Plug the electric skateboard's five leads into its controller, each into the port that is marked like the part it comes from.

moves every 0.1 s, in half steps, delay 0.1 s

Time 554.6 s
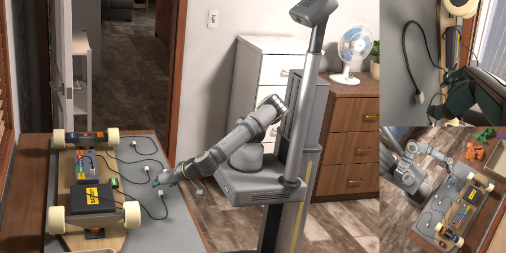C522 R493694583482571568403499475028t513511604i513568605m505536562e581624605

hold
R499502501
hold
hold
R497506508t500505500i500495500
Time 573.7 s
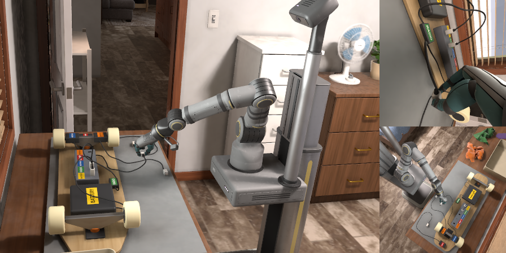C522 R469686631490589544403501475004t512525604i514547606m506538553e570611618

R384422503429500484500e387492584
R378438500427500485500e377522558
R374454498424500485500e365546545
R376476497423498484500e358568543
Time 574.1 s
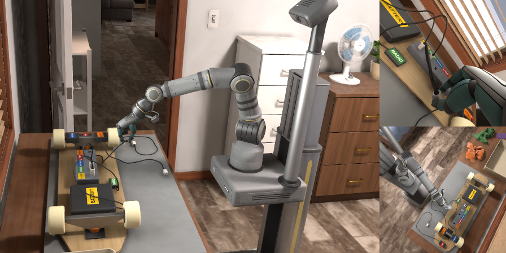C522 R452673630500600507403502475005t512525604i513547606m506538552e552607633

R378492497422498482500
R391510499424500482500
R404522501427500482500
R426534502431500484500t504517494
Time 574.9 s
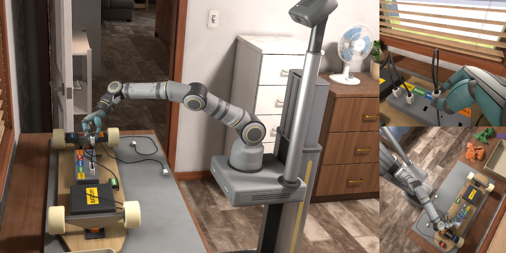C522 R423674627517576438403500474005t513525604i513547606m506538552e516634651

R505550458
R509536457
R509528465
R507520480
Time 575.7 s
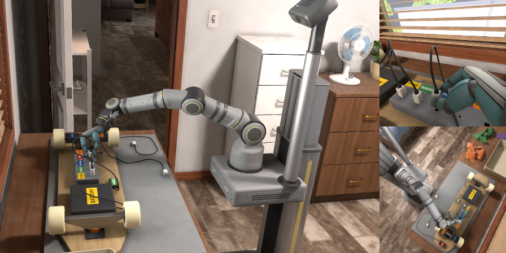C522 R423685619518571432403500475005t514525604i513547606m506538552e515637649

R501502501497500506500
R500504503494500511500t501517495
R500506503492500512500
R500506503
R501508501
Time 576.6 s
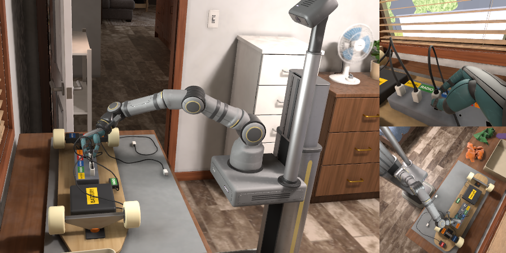C522 R423687619514569429403493475005t513525604i513547606m506538552e515636650

hold
hold
R499502501
R499494501
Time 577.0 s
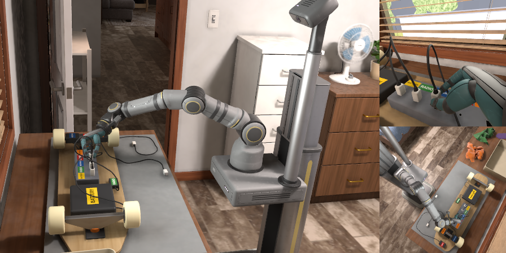C522 R423687619514569429403493475005t514525604i514546605m506538552e515636650

R499490501
R500486500
R500488500
hold
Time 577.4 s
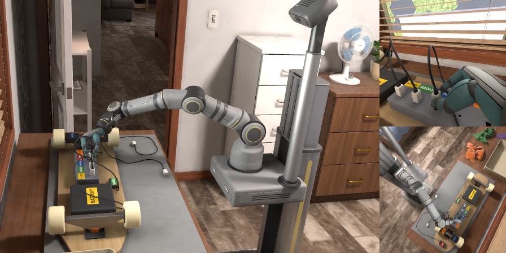C522 R423686619514569429403494475005t513525604i514546606m506538552e516636650

hold
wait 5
R501498499
hold
hold
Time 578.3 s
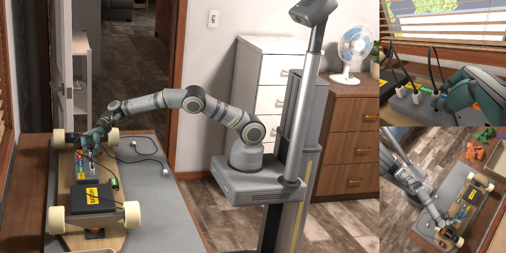C522 R423685619514569429403494475005t513525604i514546605m506538552e516636650

hold
hold
R499500501500498494500
R499502501502498487500
R499504501502498487500
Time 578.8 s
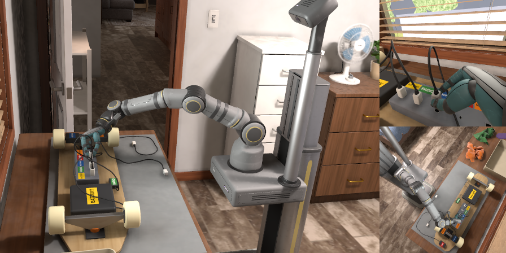C522 R423685619515569429403495475005t513525604i514546606m506538552e516636650

R499506501
R500508500
R500510500
R500512500
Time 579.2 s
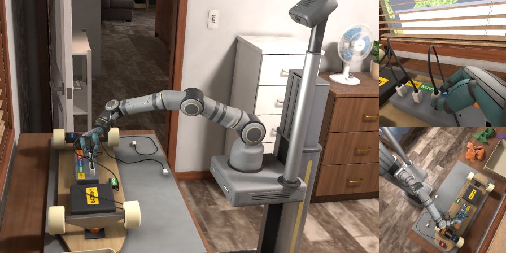C522 R423686619519569430403500474005t513525604i514546606m506538552e515638650

R501512501
R501510501
hold
hold
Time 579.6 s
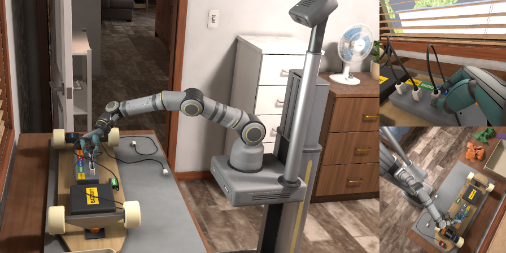C522 R423688619519569430403499474005t513524604i514546605m506538552e514639650

hold
R499506499510500502500t501517494i503484493
R499508499520500504500t501515495i503486494e508492476
R500508497534500507500t500514496i502487495
R500504494542500510500t500513496
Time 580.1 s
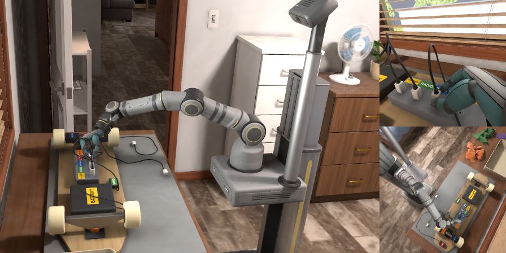C522 R423689619518571432403500474005t513525604i514546606m506538552e515638649

R502502493549500512500i500488495
R502502493550500514500t500512497i502488496
R502502493553500514500i502489496
R500502494553500514500t500511497
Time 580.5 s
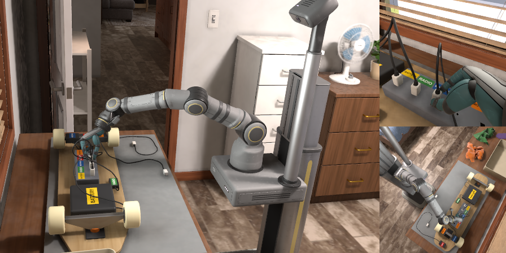C522 R423689619513586451403500474005t514525604i513547606m506538552e518634642

R500502494553502514500
R502502496549500512500
R502502496536500510500
R501502499521500505500t499511497
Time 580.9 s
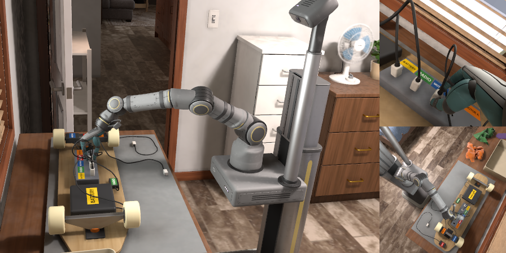C522 R423689618506597477403500474005t514524604i514547606m506538552e522631634

hold
hold
hold
Rt500515495i502485494m500500501
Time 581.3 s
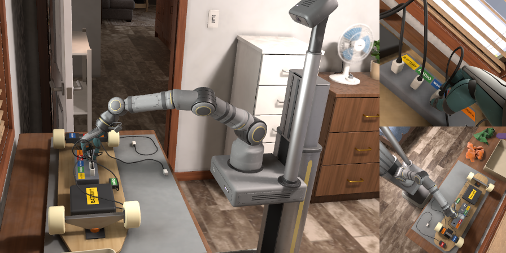C522 R423689618504599486403500474005t513525604i514547606m506538552e523631632

R500506503t502526489i505475487m500500502
R500512503500500503500t504537480i508465476
R501518504500500506500m499500500
R503526503498500507500t504536480i508464475m500500499
R503532503500500506500
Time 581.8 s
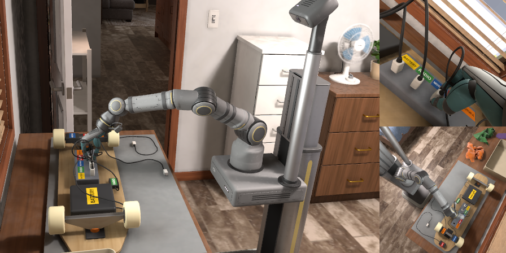C522 R423689618502599485403498474003t513526604i514547606m505538554e524630632

R503534503500500506500
R501530501500500506500
R501532501t504535481i508463474
hold
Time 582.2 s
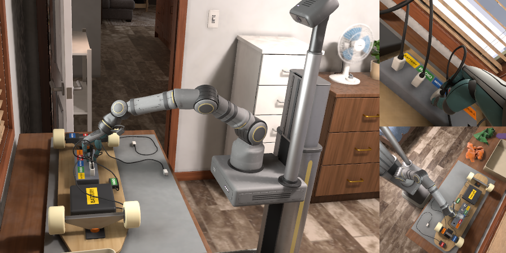C522 R424691619497599484404493474003t513527604i514547606m506538553e525629632

hold
hold
R500522500
R500512500
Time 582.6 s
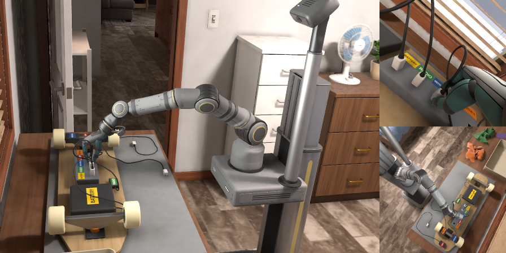C522 R424691619496599484404492474003t514527603i514547606m506538553e525628632

R500504500
R499498501e502502493
R499494501
R499492501
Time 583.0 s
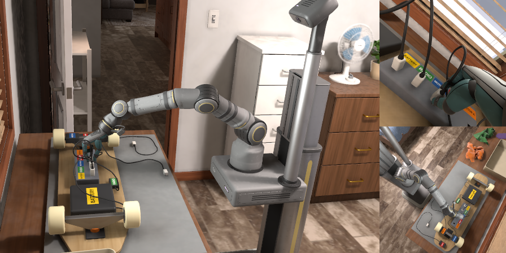C522 R424690619497599484404493474003t513526604i514547606m506538553e525628632

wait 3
R500498500t502520493i504479491
R500502500t500501500i500500501
Rt500499500i500501500
R500500503t500499499i500501499
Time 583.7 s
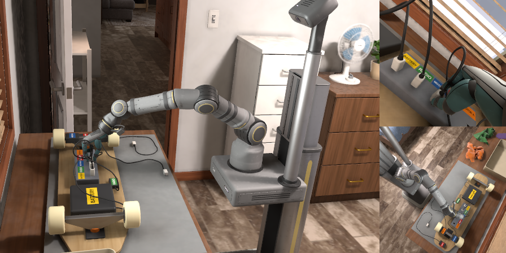C522 R424690618497599485404493474005t513525604i513547606m506538553e525628631

R500492503t500499499i500501499
R501482504t500499500i500503499
R503470506t500494500i499513498m500499503
R504458510t500488500i500521496m500499506
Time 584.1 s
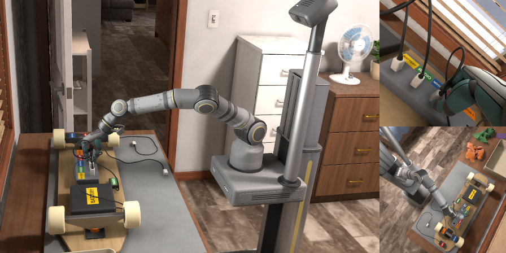C522 R423689619498599485404494474008t513522604i513549607m506538553e525628631

R505450514t500487500i500520497m500499507
R508440520t500493501i500510500
R511434527504500504500m500500504
R518430535509502510500
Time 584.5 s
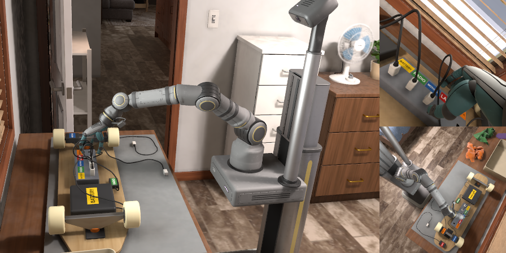C522 R424682621497599485404493474029t513511604i513569604m506536560e527625632

R526430547519504521500t500501500i500499501
R535432560527506527500
R546440577533508530500
R556452592538508530500e589436508
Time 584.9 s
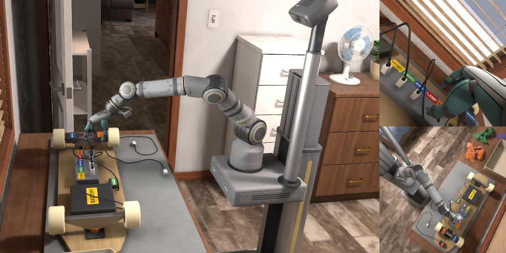C522 R427671627488599493404487475029t513511605i513568605m506536562e535617633

R566472608543508526500
R572490621546508523500
R577514633549508518500
R580536638552508512500
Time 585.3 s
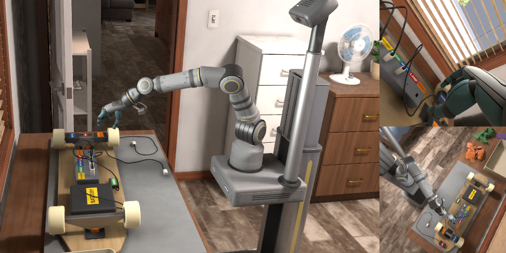C522 R436665644472595515406477475028t513511605i513568605m506536562e549607636

R578560637552508504500
R575578630554508497500
R565594614554508488500
R555604596552508483500
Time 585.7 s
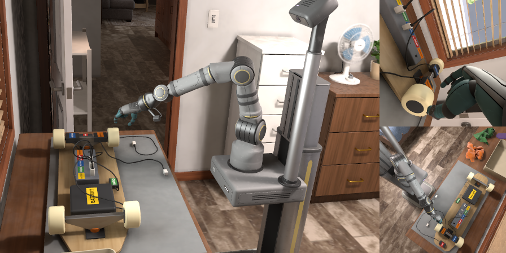C522 R449672666469585542406479473028t513511605i513568605m506536562e557602643

R539604573545508478500
R527600551536508480500
R515584532522506485500
R509568516
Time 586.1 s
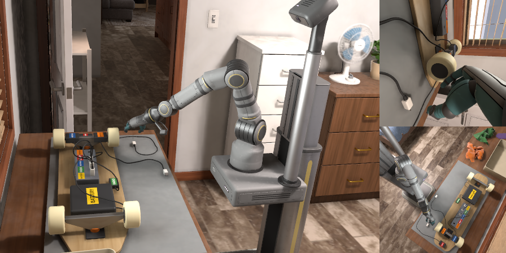C522 R457688681479574564404495473028t513511605i513568605m506536562e550606638

R504542507
R501522504
hold
R499502501500500500500
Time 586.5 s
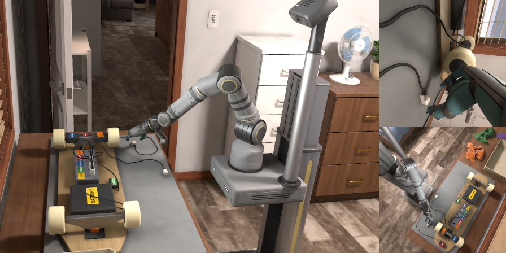C522 R458696683482571568403500475028t513511605i513568605m506536562e545609636

hold
hold
R497510508t500504500i500495500
R496522517501500499500
R496530522t500505500i500495500
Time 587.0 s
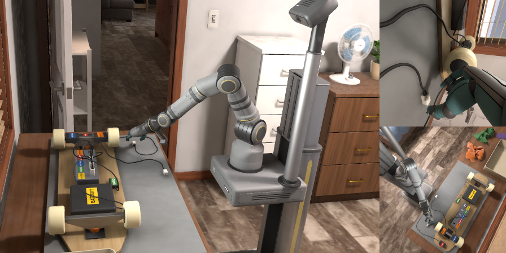C522 R458697683482571568403500475027t513512605i513567606m506536562e544609637

R496532522t500504500i500495500
R495526518501500501500t500504500i500494500
R497522514t500504500i500494500
R497514508t500505500i500494500
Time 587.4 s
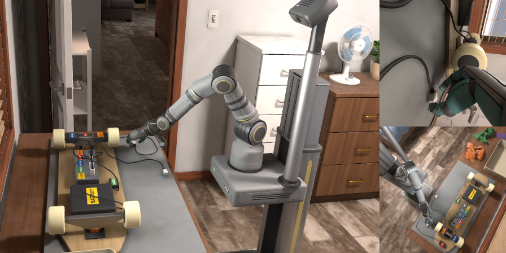C522 R457702686482571569403500475019t513517605i513560606m506536562e540611639

Rt500505500i500494500
Rt500505500i500494500
Rt499505500i500494500
Rt500505500i501494500
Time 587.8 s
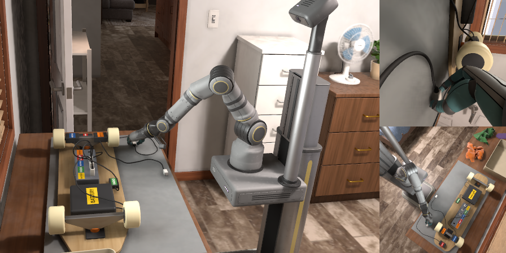C522 R457703687482570569403500475010t513522605i513553606m506536562e539612640

Rt500505500i501494500
Rt500502499i500497499
Rt501506498i501493497m500500499
Rt501510497i502489496m500500497
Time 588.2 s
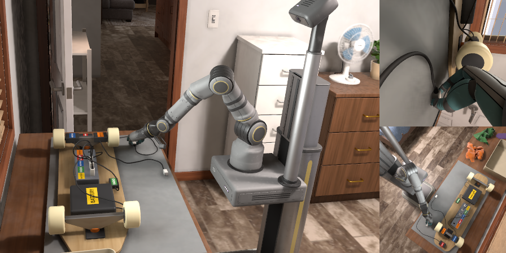C522 R457703687482570569403500475005t513525605i513549606m506536562e539612640

Rt501512496i502489496
Rm500500497
Rt501512497m500500497
hold
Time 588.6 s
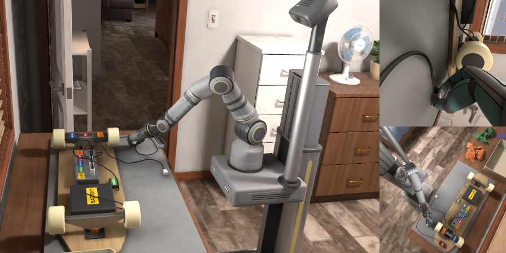C522 R457703687482570569403500475004t513526604i514548606m506536559e539612640

Rm500500497
hold
hold
R499482501499500499500t502516495i503484494m500500498
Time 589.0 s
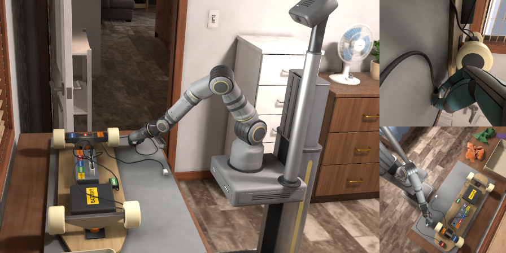C522 R457703687482570569403500475004t513526605i514548606m506537556e539612640

R499460499496500501500t502518494i503483493
R496432496486498502500t502519493i502482492m500501498
R491410490473496503500i500482492
R481390479457494504500t504518494
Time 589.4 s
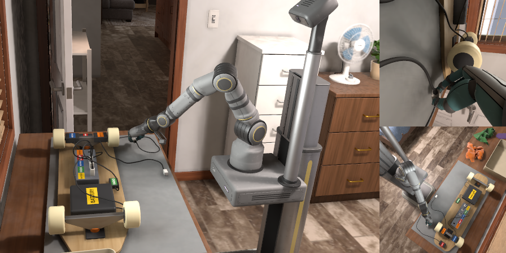C522 R457697687481573566403498474003t511527604i518548606m506537554e542609641

R472376466446494503500
R459372446436492501500
R448376428429492499500
R435392411427492496500
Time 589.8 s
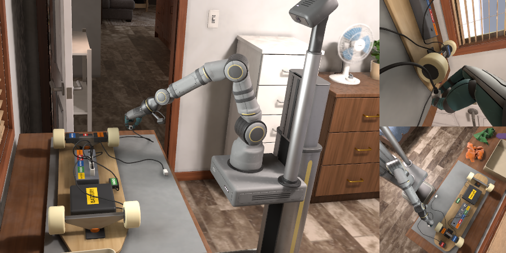C522 R452679680479589541404490473004t513526605i513548605m506538553e552602653

R427412396425492492500
R420438389426492487500e432528497
R419460387424494482500
R419484390426494478500
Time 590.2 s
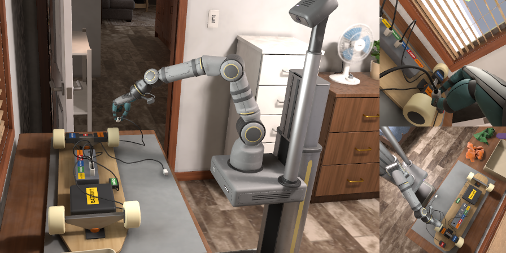C522 R441665663483599502404484475004t513526605i513548605m506538553e549603656

R423502394426494475500
R428522406430494474500
R435536413433494471500
R445548431441494470500
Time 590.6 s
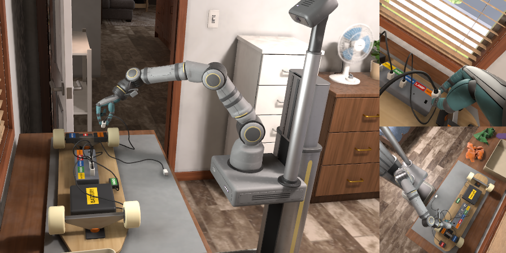C522 R429665645497593463403488478004t513526605i513548606m506538553e533613657

R455552444446494471500
R465554459453494475500
R473554468461494478500
R481558476472496485500
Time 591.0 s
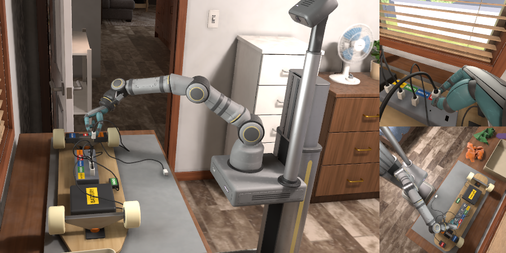C522 R422673635513578438403497476004t513526605i514548606m506538553e519628660

R488560481
R492554488
R496544493t504519493i503483493
R497528497
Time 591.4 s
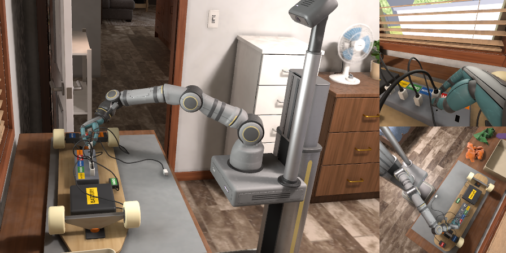C522 R421682631518571432403500475004t513526605i514548606m506538553e514639662

hold
R500504500
hold
hold
hold
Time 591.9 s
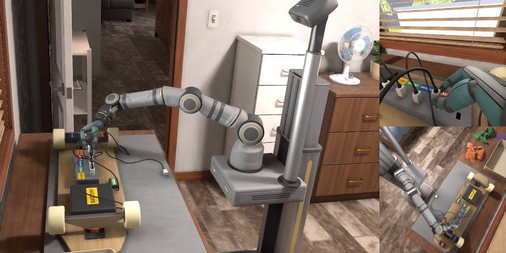C522 R420685631518571432403500475004t514527604i515548606m506538553e514640662

R500500500501500499500
R501502499
R501506499503500500500
R501510501
R501512501
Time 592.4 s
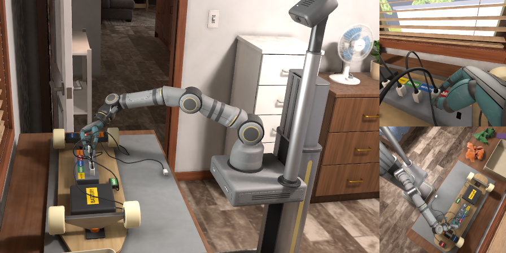C522 R420685631518571432403501475004t514527604i515548606m506538553e514640662

R501512501
R500512500
R500512500
hold
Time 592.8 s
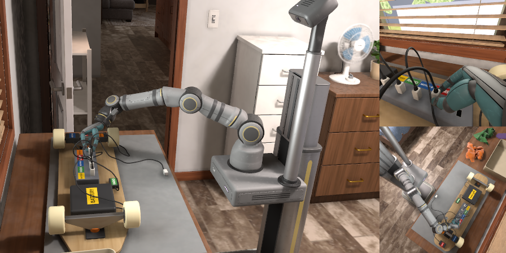C522 R421687631518572433403500475004t514527604i515548606m506538553e514640662

hold
hold
hold
R500506500508500500500t503516495
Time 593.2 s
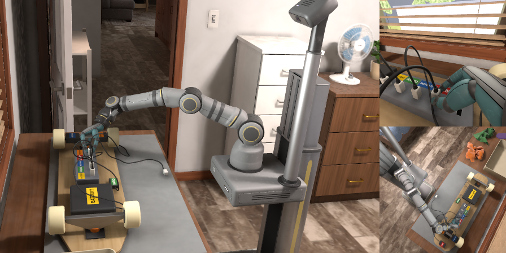C522 R421688631517572433403500475004t514527604i515548606m506538553e513641662

R501508499520500504500t502515495i501485494
R502508496532500506500t502514495i501486494
R503506494541500509500t501513496i501486495
R503502494545500511500i501487495
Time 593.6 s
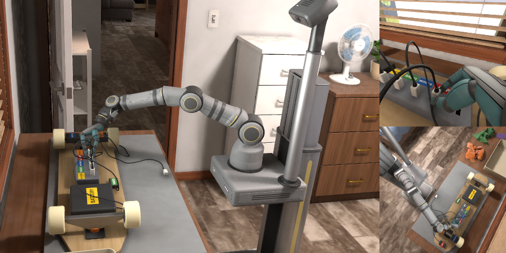C522 R420689631516579440403501475004t515527604i514549606m506538553e514639660

R503502494548500511500t501512496
R502502493549500512500i502488496
R502502493550500511500t500512497
R502502493550500511500
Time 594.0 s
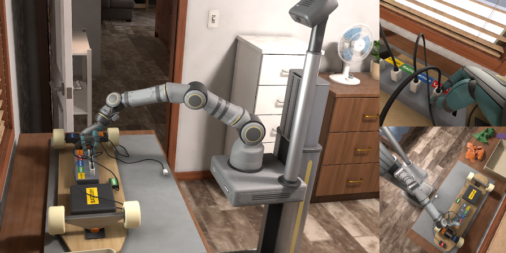C522 R421689631510592462403500476004t516527604i513549606m506538553e517633653

R502500493548500511500t498511497
R502502496535500509500
hold
hold
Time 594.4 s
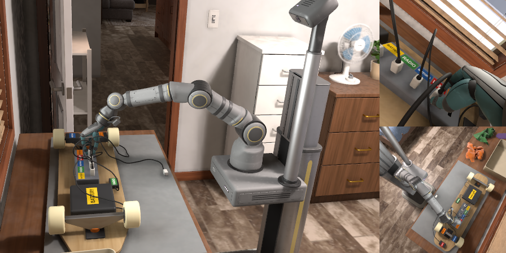C522 R421689630504599485403500476004t516527605i513549606m506538553e520629646

hold
hold
Rt499520492i504479490m500500501
Rt501532484i507468481
R501510501t502537479i508464475
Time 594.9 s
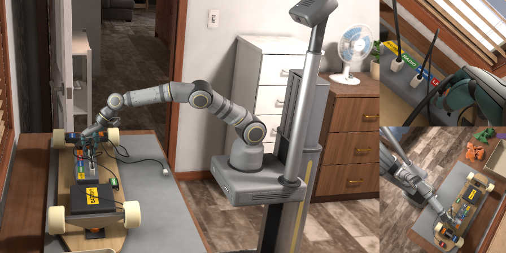C522 R421689630504599487403500476003t516527604i513548606m506538553e521628645

R501516501500500503500m500500499
R503520503500500506500
R503524503498500507500
R503528503
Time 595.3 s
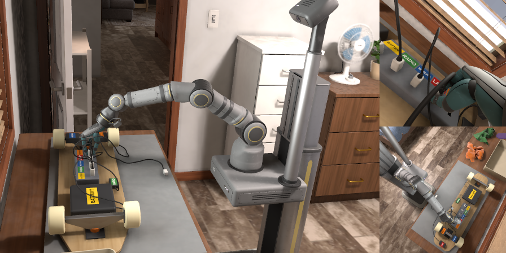C522 R421689631501599486403498476002t516528604i513548605m506538553e521628645

R503528500498500504500
R501528499
R500524500t500535480i508463475
Rt502535480
